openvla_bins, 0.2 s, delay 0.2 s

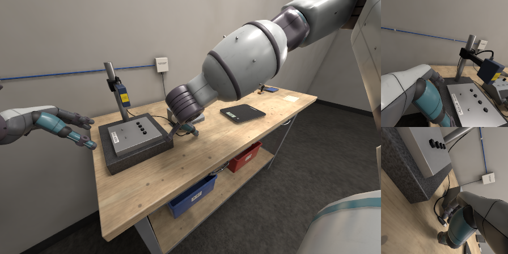R 6 15 582, 47 50 73, -59 -45 68, 37, tips 21 31 153, 30 90 155, 6 85 155. L -324 18 404, 54 40 74, 59 45 -67, 119, tips 21 14 152, 30 -130 154, 6 -130 154. Camera 359, 0 -83 -55

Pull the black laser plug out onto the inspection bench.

128 113 117 127 127 130 73 128 128 128 128 127 127 128 128 128 128 128 128 128 128 128 255 128 128 128 128 128 128 128 128 128
